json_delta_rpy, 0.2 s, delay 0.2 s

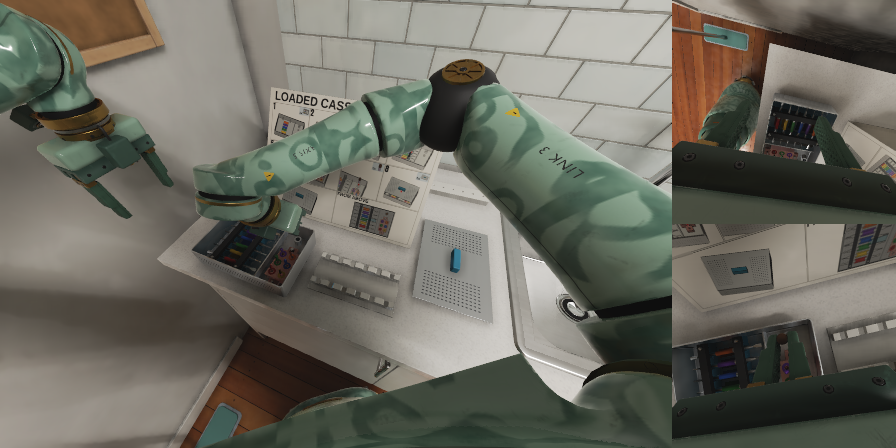R 467 9 93, 41 -28 -87, -57 -82 0, 11. L 509 253 190, 0 1 -100, 82 -57 -1, 78. Base. Head -13 50. Camera 138 -17 467, 63 -14 -77, -22 -97 0

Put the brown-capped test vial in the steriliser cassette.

{"right": {"position": {"x": 1.2, "y": -0.7, "z": -4.6}, "grip": 0.08}}
